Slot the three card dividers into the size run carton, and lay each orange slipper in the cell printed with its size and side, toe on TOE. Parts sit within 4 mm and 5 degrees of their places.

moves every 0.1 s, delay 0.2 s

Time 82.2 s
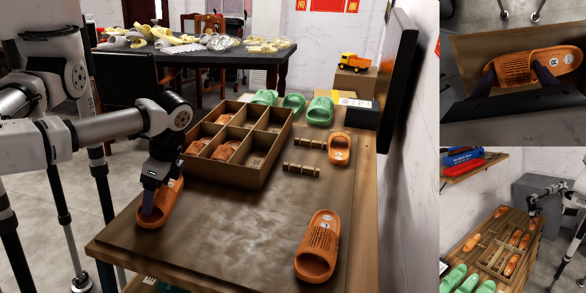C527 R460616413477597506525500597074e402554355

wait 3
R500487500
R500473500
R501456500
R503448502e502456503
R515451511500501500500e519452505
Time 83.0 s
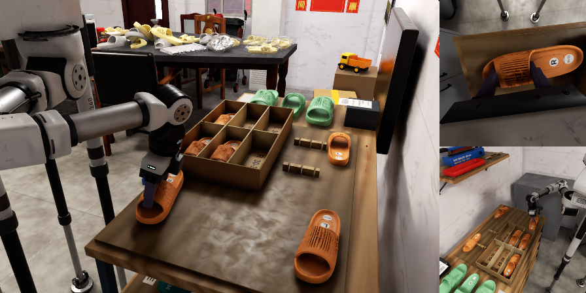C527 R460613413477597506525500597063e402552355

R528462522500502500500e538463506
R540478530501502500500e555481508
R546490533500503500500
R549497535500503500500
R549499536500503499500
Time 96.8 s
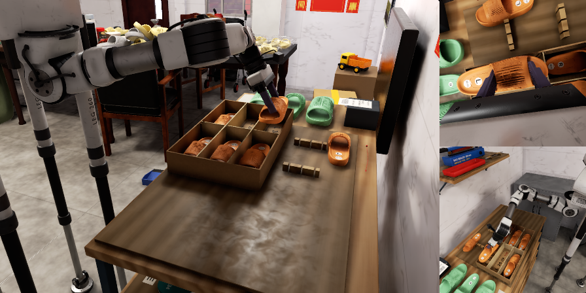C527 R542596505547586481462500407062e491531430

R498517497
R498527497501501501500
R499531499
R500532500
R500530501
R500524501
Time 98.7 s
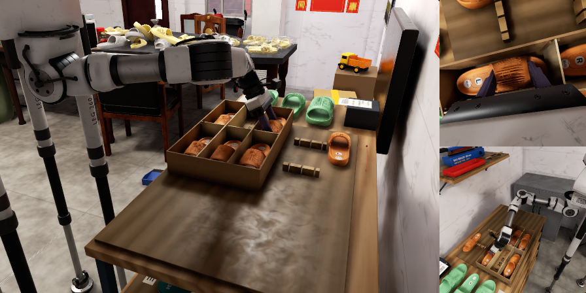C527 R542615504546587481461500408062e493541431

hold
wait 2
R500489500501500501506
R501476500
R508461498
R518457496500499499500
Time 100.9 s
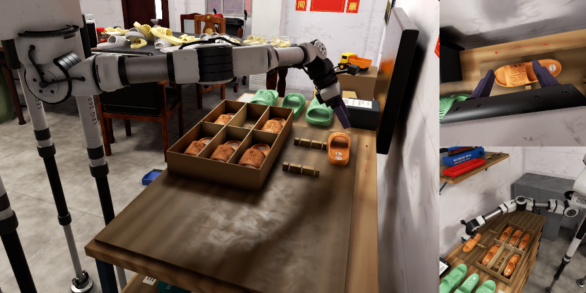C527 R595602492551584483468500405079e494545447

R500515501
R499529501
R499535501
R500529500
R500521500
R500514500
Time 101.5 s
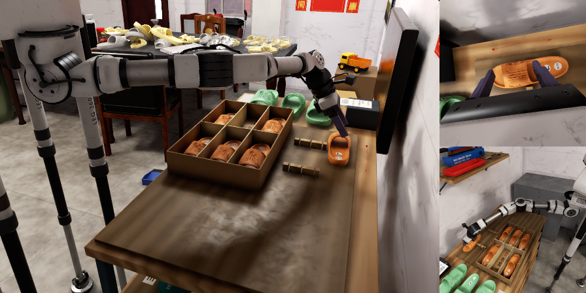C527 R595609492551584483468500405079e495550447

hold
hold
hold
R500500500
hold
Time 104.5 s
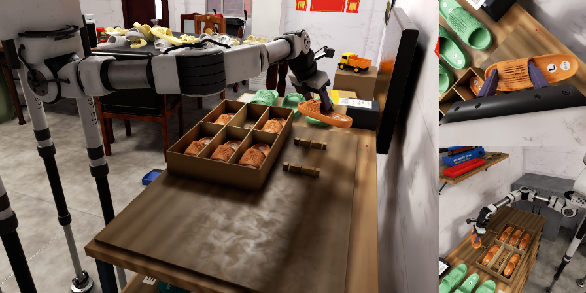C527 R574591502545584530555500417059e489542415

R471501510500465501500
R470501510500464500500
R470500509500464500500
R469501508500464500500
R469500508500465501500
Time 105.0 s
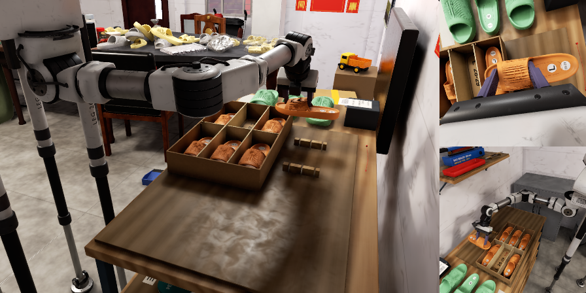C527 R559591507520584551593500463059e488550411

R469500507500465501500
R468500507500465500500
R467501507500465500500
R467501507500465500500
R467502506500465500500
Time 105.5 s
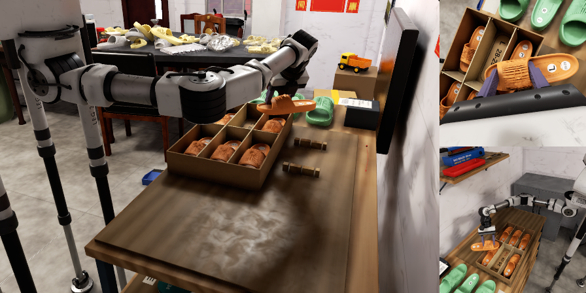C527 R542591511484584552595500530059e490555417

R466504506500465500500
R465506506499466500500
R467509505499468500500
R474510503500475500500
R483510502500483501500
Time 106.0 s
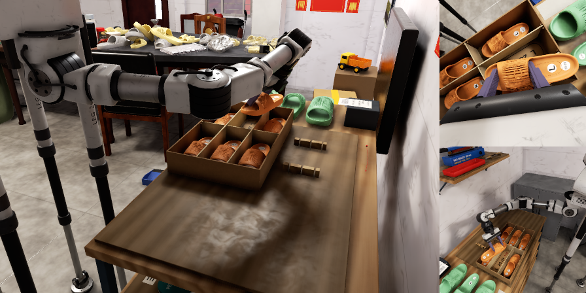C527 R525593514457584534561499579059e492556427

R492506501500491500500
hold
R500500500
hold
hold
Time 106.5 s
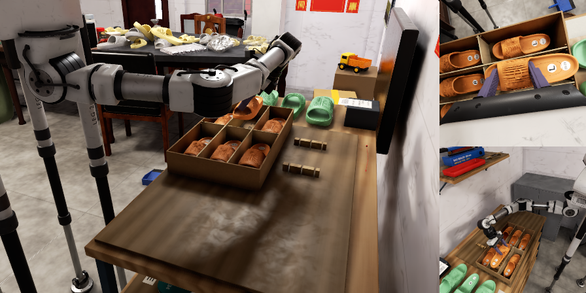C527 R517597516450584521537500593059e493558432

R500505499500500501500
R501512498500499501500
R501522498500499501500
R500529499
R499532500
R500529500
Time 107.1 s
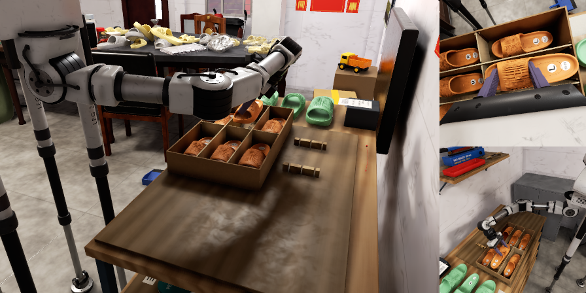C527 R517601515449584520537500593059e493560432

R500524500
R500517500
R500510500
hold
hold
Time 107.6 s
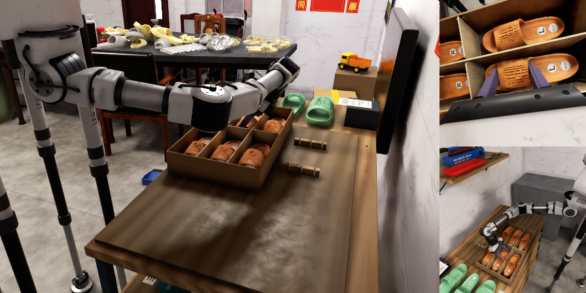C527 R517614515449583520537500593059e492567432

R500501500500500500511
hold
hold
hold
hold
hold
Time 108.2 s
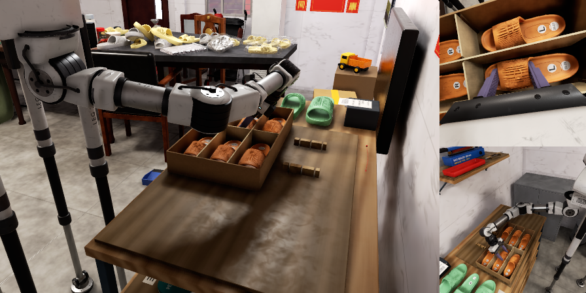C527 R517615515448583521537500593060e492568432

hold
hold
R500487500500500500515
R500473500
R500459500
R498453499
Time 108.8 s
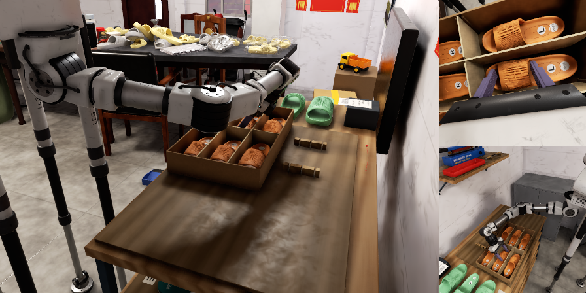C527 R517612515449583521537500593070e492567432

R494448497
R490447495
R488453493
R487461493
R490473494e497472489
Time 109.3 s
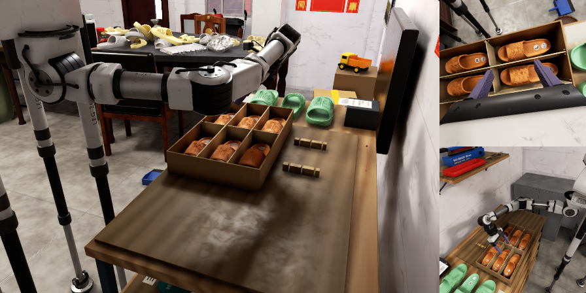C527 R514588514449584521537500593085e493556430

R493483496
R497492498
hold
R500500500
hold
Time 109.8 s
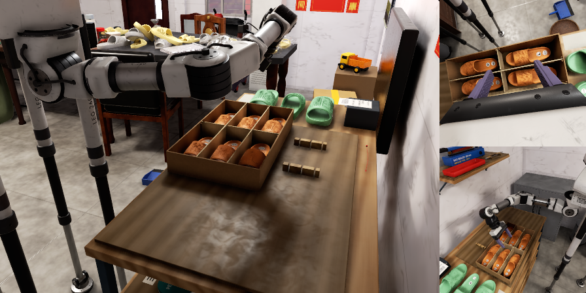C527 R511578511449583520537500593085e492546426

hold
hold
hold
hold
hold
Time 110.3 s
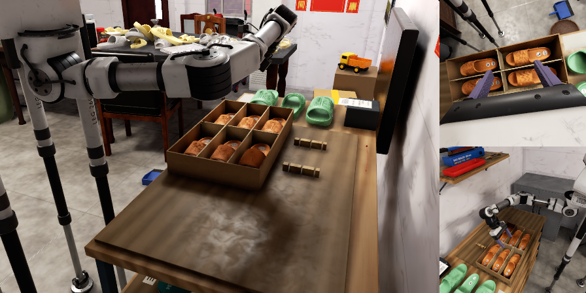C527 R511578511449583520537500593085e492546426

hold
hold
hold
hold
hold
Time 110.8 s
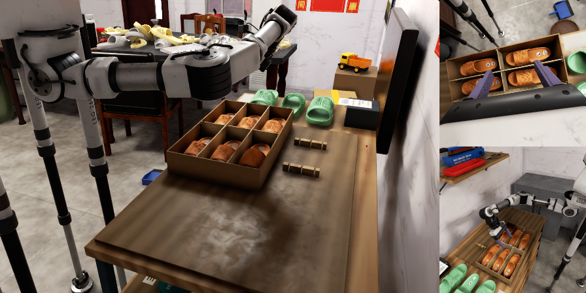C527 R511578511449583520537500593085e492546426

done
